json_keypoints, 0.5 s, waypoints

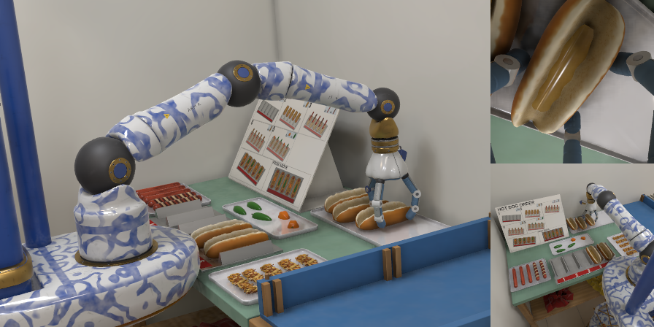R 683 -10 28, 0 -1 -100, 4 -100 1, 76, tips 0 -50 147, 38 22 147, -38 22 147. Base. Camera -297 -1445 609, 40 89 -24, 90 -43 -9
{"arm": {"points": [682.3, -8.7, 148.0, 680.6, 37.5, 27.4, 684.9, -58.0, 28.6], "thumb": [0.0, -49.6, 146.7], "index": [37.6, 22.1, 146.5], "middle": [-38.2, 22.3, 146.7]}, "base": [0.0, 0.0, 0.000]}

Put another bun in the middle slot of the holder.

{"arm": {"points": [682.3, -1.7, 147.9, 681.4, 26.9, 27.5, 684.2, -33.6, 28.3], "thumb": [0.0, -34.9, 144.6], "index": [19.5, 10.6, 141.4], "middle": [-19.7, 11.5, 141.6]}, "base": [0.1, 0.1, 0.000]}
